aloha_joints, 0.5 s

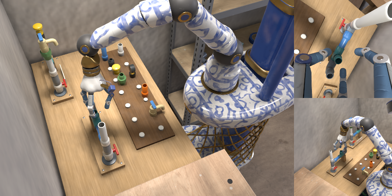R joints -2 35 -20 87 34 61 -32, 593 -32 218, 12 29 -95, 99 -2 12, 62, tips 0 -39 147, 34 20 147, -34 20 147. Torso joints 554. Base. Camera 681 648 1091, -25 -58 -78, -91 40 0
[-0.036, 0.616, -0.351, 1.524, 0.597, 1.067, -0.556, 0.44, 0.000, -0.039, 0.147, 0.034, 0.020, 0.147, -0.034, 0.020, 0.147, 0.554, 0.000, 0.000, 0.000]

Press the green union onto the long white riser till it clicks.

[0.076, 0.316, -0.406, 1.992, 0.574, 0.647, -0.896, 0.33, 0.000, -0.030, 0.146, 0.026, 0.015, 0.146, -0.026, 0.015, 0.146, 0.554, 0.000, 0.000, 0.000]
